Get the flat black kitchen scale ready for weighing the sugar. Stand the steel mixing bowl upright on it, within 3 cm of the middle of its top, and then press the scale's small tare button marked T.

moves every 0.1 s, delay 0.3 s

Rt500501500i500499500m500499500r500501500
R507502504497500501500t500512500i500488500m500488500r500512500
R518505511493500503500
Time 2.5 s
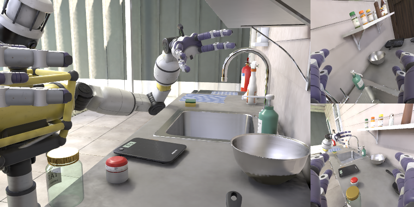C512 R443513381577507563563505423201t529383735i529616735m471616735r471384735e334612359 L556508547538507408414540468201t529617735i529383734m471383734r471617734e500595694

R529508520489501504500t500510499i500489499m500489499r500511499
R536510525486502505500t500506499i500490499m500490499r500510499
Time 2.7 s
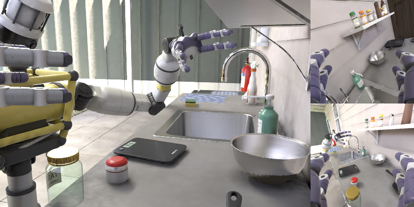C512 R444514381577508563563504422199t529387735i529612735m471612735r471388735e334612358 L556508547538507408414540468201t529617735i529383734m471383734r471617734e500595694

R539511527484502506500t500505500i500489500m500489500r500511500
R541512527483502506500t500506500i500488500m500488500r500512500e527470502
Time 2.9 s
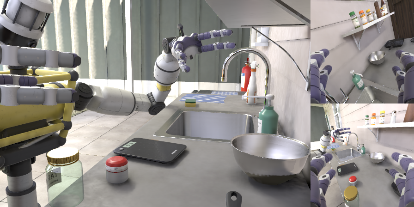C512 R450516385577515562563500422182t529396735i529603735m471603735r471397735e337607358 L556508547538507408414540468201t529617735i529383734m471383734r471617734e500594694

R543512529483502506500t500508500i500488500m500488500r500512500
R544513530483503506500t500508500i500488500m500488500r500512500
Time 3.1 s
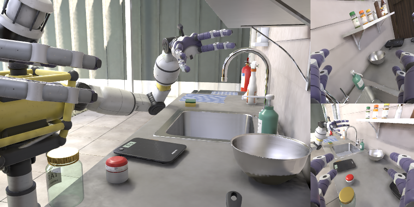C512 R459519391576526559563493422171t529400734i529596734m471596734r471404734e342601358 L556508547538507408414540468201t529617735i529383734m471383734r471617734e500594694

R543512530483503506500t500508500i500488500m500488500r500512500
R543513530482503506500t500508500i500488500m500488500r500512500
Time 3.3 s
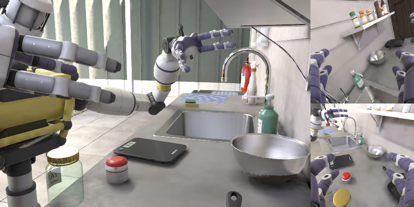C512 R468522397575536555563486424158t529405734i529589734m471589734r471411734e349595359 L556508547538507408414540468201t529617735i529383734m471383734r471617734e500594694

R543513529482503506500t500509500i500488500m500488500r500512500e534466514
R543513529483503506500t500510500i500488500m500488500r500512500e536468518
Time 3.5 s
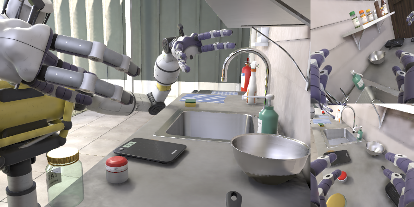C512 R477525403574546549563480425145t529410734i529581734m471581734r471419734e355588361 L556508547538507408414540468201t529617735i529383734m471383734r471617734e500594694

R544512530483503506500t500510500i500488500m500488500r500512500
R544513531482502505500t500510500i500488500m500488500r500512500
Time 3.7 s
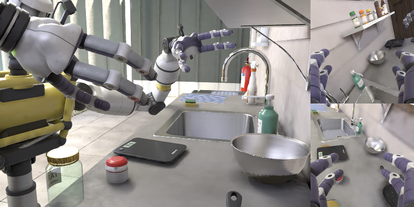C512 R487529409571556542564473428132t529416734i529574734m471574734r471426734e362580363 L556508547538507408414540468201t529617735i529383734m471383734r471617734e500594694

R543513531482502505500t500510500i500488500m500488500r500512500
R544514530482503505500t500511500i500488500m500488500r500512500
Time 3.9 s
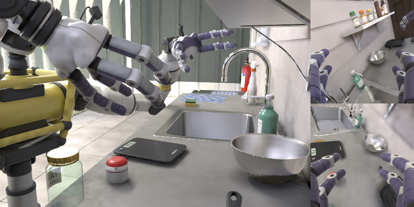C512 R496532415569564534564468431118t529422734i529566734m471566734r471434734e370573368 L556508547538507408414540468201t529617735i529383734m471383734r471617734e500594694

R544513530482503505500t500512500i500488500m500488500r500512500e536469534
R544513531482503504500t500512500i500488500m500488500r500512500e537471539
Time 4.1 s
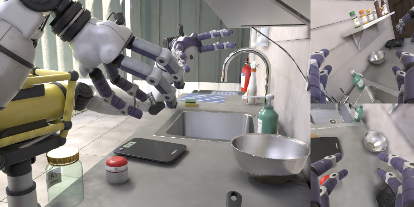C512 R505535421566571525566462435104t529429734i529559734m471559734r471441734e378565374 L556508547538507408414540468201t529617735i529383734m471383734r471617734e500594694

R545515531482502504500t500512500i500495500m500495500r500505500
R545516530482502504500t500512500i500495500m500495500r500505500
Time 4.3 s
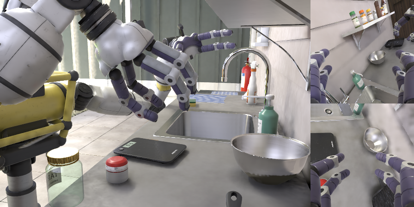C512 R514539426562577515567457439089t529437734i529551734m471551734r471449734e386558381 L556508547538507408414540468201t529617735i529383734m471383734r471617734e500594694

R543515528482503504500t500512500
R542515528483503504500t500501499i500495499m500495499r500505499
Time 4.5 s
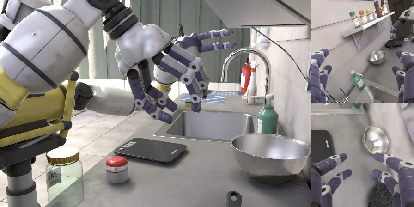C512 R524542432559581505569453445075t529445734i529545734m471545734r471455734e393551390 L556508547538507408414540468201t529617735i529383734m471383734r471617734e500594694

R539515525484502503500t500508498i500484497m500484497r500516497e528483552
R536516521485501502500t500504499i500496499m500496499r500504499
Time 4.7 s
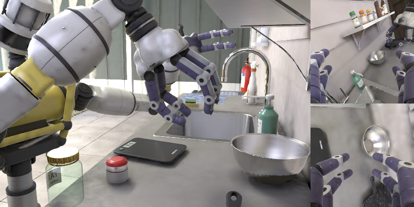C512 R533546438554584494571450450065t529453734i529544734m471544734r471456734e401544401 L556508547538507408414540468201t529617735i529383734m471383734r471617734e500594694

R531515516488501500500t500511499i500490498m500490498r500510498
R527514511492501499500t500499501i500505501m500505501r500495501
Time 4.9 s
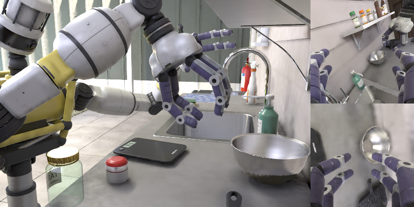C512 R541549443550585484573449455059t529454733i529539733m471539733r471462733e407539414 L556508547538507408414540468201t529617735i529383734m471383734r471617734e500594694

R518510507t500498502i500508502m500508502r500492502
R508505503r500490502
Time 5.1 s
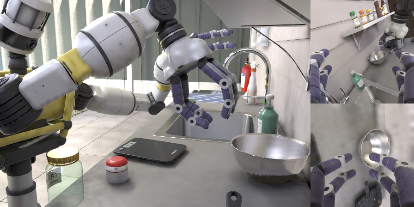C512 R548553446548585477574447459049t529460733i529534733m471535733r471466733e412537424 L556508547538507408414540468201t529617735i529383734m471383734r471617734e500594694

hold
hold
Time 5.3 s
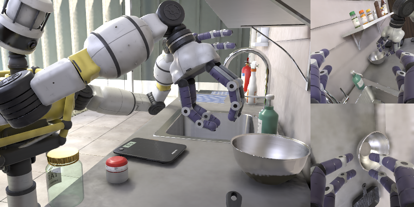C512 R552555447547584474574446460053t529458734i529537733m471537734r471463733e414536430 L556508547538507408414540468201t529617735i529383734m471383734r471617734e500594694

hold
R501500501
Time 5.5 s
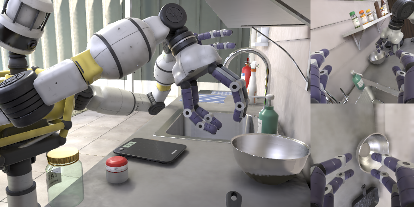C512 R552555447548583473573445461058t529458735i529542735m471542735r471458734e414536429 L556508547538507408414540468201t529617735i529383734m471383734r471617734e500594694

R501502500t500508500i500493500m500493500r500507500
R503511499t500502500i500498500m500498500r500501500
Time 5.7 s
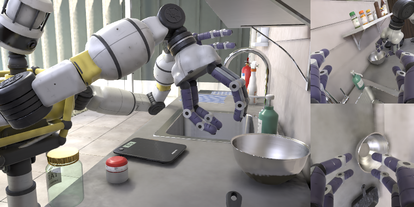C512 R553555447549583474573444461059t529458735i529542735m471542735r471458734e413537428 L556508547538507408414540468201t529617735i529383734m471383734r471617734e500594694

R505522498t500508498i500489498m500489498r500510498
R507529497t500506500i500495500m500495500r500504500
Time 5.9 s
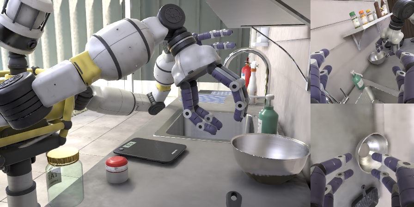C512 R553555447549583474573444461055t529460735i529541735m471541735r471459734e413537428 L556508547538507408414540468201t529617735i529383734m471383734r471617734e500594694

R508529496t500505500
R508528496t500503501i500497501m500497501r500502501
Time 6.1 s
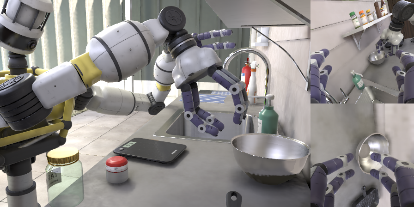C512 R554560447549583474573444461049t529463734i529537734m471537734r471462734e414539427 L556508547538507408414540468201t529617735i529383734m471383734r471617734e500594694

R507524496r500504500e502517497
R506522496t500505498i500493498m500493498r500506498
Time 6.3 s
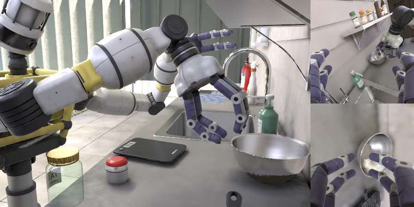C512 R555566446549583474573444461040t529468734i529533734m471533734r471465734e414543427 L556508547538507408414540468201t529617735i529383734m471383734r471617734e500594694

R506520496t500512496i500484495m500484495r500516495
R505515497t500499500i500501500m500501500r500501501
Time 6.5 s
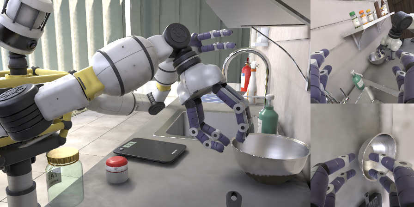C512 R557572445549583474573444461037t529469735i529531735m471531735r471467734e415546426 L556508547538507408414540468201t529617735i529383734m471383734r471617734e500595694

R503511499i500506502m500506502
R502506499r500493503
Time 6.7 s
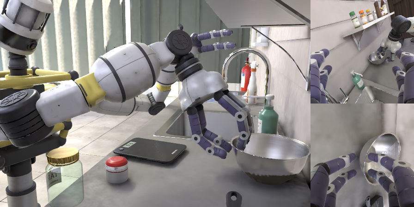C512 R558576444549583474573444461025t529474733i529525732m471525732r471473732e415549426 L556508547538507408414540468201t529617735i529383734m471383734r471617734e500595694

R501502499
hold
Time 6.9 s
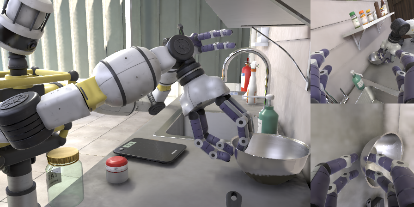C512 R559579444549583474573444461030t529471734i529527733m471527733r471472734e415550426 L556508547538507408414540468201t529617735i529383734m471383734r471617734e500595694

Rr500499500
Rt500504500i500496500m500496500r500505500
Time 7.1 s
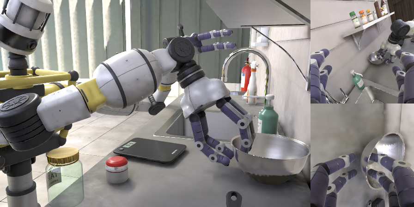C512 R559579444549583474573444461035t529469734i529530734m471530734r471470734e415551426 L556508547538507408414540468201t529617735i529383734m471383734r471617734e500595694

hold
Rt500504500i500495500m500495500r500505500
Rt500504500i500495500m500495500r500505500
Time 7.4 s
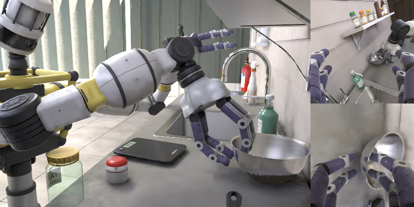C512 R559579444549583474573444461034t529470734i529530734m471530734r471470735e415551425 L556508547538507408414540468201t529617735i529383734m471383734r471617734e500595694

Rt500504500i500496500m500496500r500505500
Rt500504500i500495500m500495500r500505500
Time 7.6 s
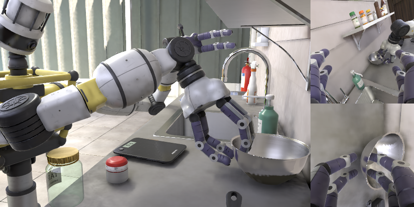C512 R559579444549583474573444461028t529473734i529527734m471527734r471474735e415551425 L556508547538507408414540468201t529617735i529383734m471383734r471617734e500595694

Rt500504500i500495500m500495500r500505500
Rt500504500i500495500m500495500r500505500
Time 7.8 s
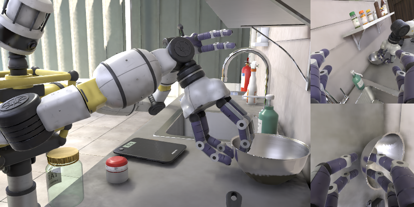C512 R559579444549583474573444461022t529476734i529524734m471524734r471477735e415551425 L556508547538507408414540468201t529617735i529383734m471383734r471617734e500595694

Rt500504500i500495500m500495500r500505500
Rt500504500i500495500m500495500r500505500
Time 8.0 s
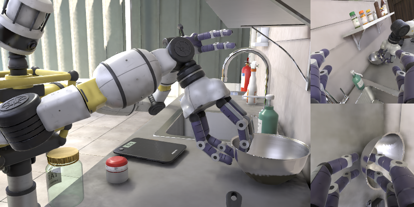C512 R559579444549583474573444461017t529478734i529521734m471521734r471480735e415551425 L556508547538507408414540468201t529617735i529383734m471383734r471617734e500595694

Rt500504500i500499500m500495500r500505500
Rt500504500i500501500m500495500r500505500
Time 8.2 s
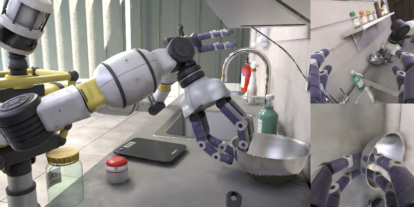C512 R559579444549583474573444461011t529481734i529518735m471518734r471483735e415551425 L556508547538507408414540468201t529617735i529383734m471383734r471617734e500595694

Rt500504500m500499500r500505500
Rt500504501r500500499
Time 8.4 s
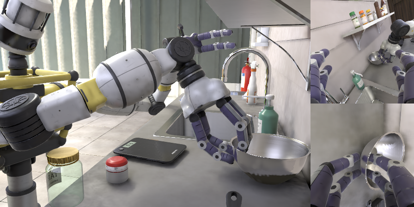C512 R559579444549583474573444461007t529484734i529516735m471515735r471486735e415551425 L556508547538507408414540468201t529617735i529383734m471383734r471617734e500595694

R500499500t500504500m500500499r500500499
R500494500t500500499i500498499m500496499r500503499
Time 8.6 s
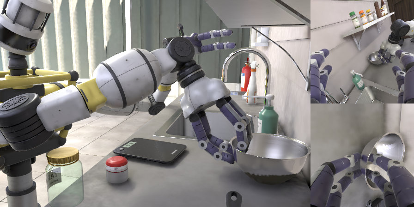C512 R559579444549583474573444461006t529486734i529518735m471515735r471488735e415551425 L556508547538507408414540468201t529617735i529383734m471383734r471617734e500595694

R499487501t500507496i500485494m500484494r500516494
R497480502t500514492i500475489m500474488r500526488
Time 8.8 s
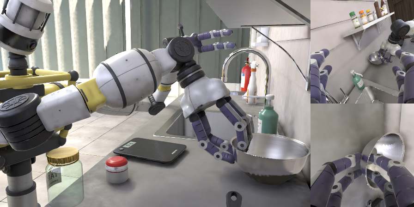C512 R559579444549583474573444461004t529489735i529518735m471516735r471488734e415550426 L556508547538507408414540468201t529617735i529383734m471383734r471617734e500595694

R496477503t500519491i500471486m500468484r500531484
R495477503t500519491i500471486m500467483r500532484
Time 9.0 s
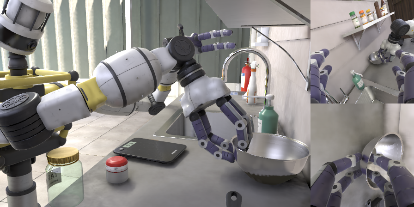C512 R559577444549583474573444461002t529489734i529516734m471514735r471489734e415549426 L556508547538507408414540468201t529617735i529383734m471383734r471617734e500595694

R494480504i500473487
R496489503
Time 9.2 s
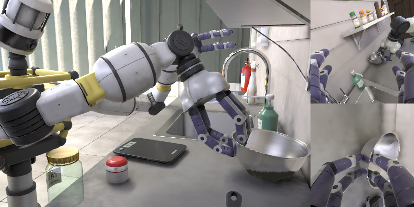C512 R558572444549583474573445461000t530490733i529514733m471513734r471490734e415546427 L556508547538507408414540468201t529617735i529383734m471383734r471617734e500595694

Rr500531484
hold
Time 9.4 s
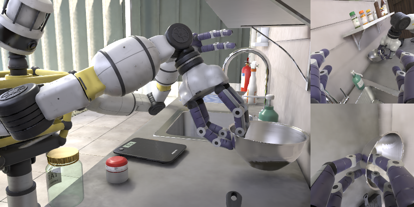C512 R557567445549583474573445461000t530490733i529514733m471513734r471490734e415543427 L556508547538507408414540468201t529617735i529383734m471383734r471617734e500595694

hold
R488493506499498499500e496505488
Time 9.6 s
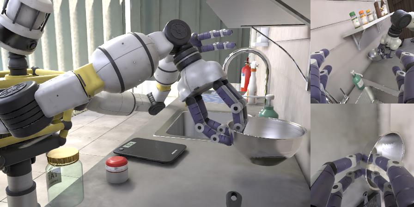C512 R557567445549583474573445461000t530490733i529514733m471513734r471490734e414543428 L556508547538507408414540468201t529617735i529383734m471383734r471617734e500595694

R475489511499495499500
R464486515500493499500
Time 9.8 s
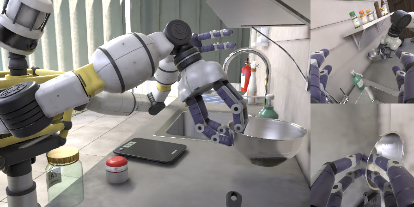C512 R557567445549583474573445461000t530490733i529514733m471513734r471490734e415543428 L556508547538507408414540468201t529617735i529383734m471383734r471617734e500595694

R459489516500492501500
R454492519500490502500e486508470
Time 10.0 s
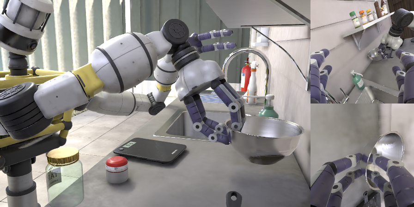C512 R552564448551582475574443464000t530490733i529514733m471513734r471490734e413544422 L556508547538507408414540468201t529617735i529383734m471383734r471617734e500595694

R451494521501490502500
R451497520501491503500
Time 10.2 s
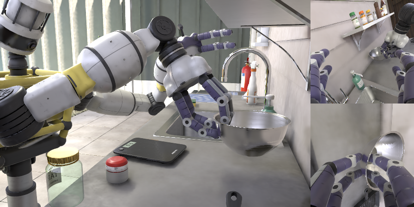C512 R543562452553582477575442468000t530490733i529514733m471513734r471490734e409545415 L556508547538507408414540468201t529617735i529383734m471383734r471617734e500595694

R451499520501491503500e484498476
R450500522501490503500e481491475
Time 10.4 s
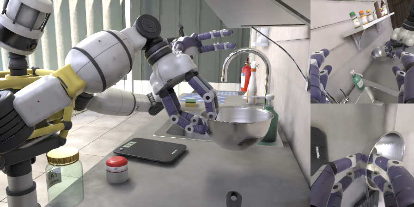C512 R533560457556581481577441475000t530490733i529514733m471513734r471490734e405548407 L556508547538506408414540468201t529617735i529383734m471383734r471617734e500595694

R451499520501490504500r500532483e479485476
R450499521501490504500e478483477
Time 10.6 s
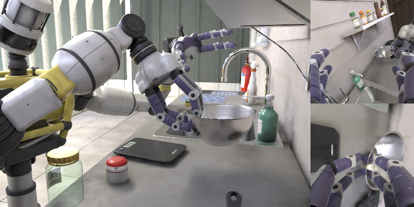C512 R522560461557581485578441480000t530490733i529514733m471513734r471490734e402549401 L556508547538507408414540468201t529617735i529383734m471383734r471617734e500595694

R451501521502490504500e481491480
R451501520502490504500e486500484
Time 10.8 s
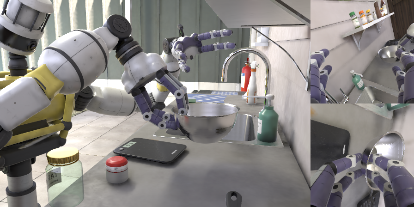C512 R512560466558581488580441486000t530490733i529514733m471513734r471490734e397546395 L556508547538506408414540468201t529617735i529383734m471383734r471617734e500595694

R453502519501490503500
R457506518501491503500
